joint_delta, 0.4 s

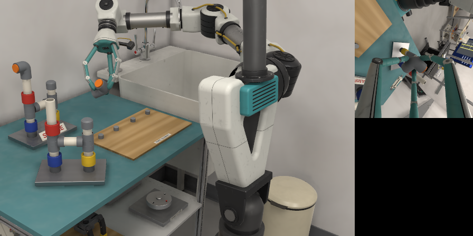R joints 109 31 -105 71 -31 90 97, 532 11 234, -51 54 -67, -26 65 72, 37, tips 0 -22 198, 20 13 199, -24 14 199. Torso joints 246. Base. Camera -472 880 759, 57 -70 -43, -76 -65 5

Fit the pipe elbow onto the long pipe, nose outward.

R470354464353694543794485t500514496i480490493m523488492 B500500500
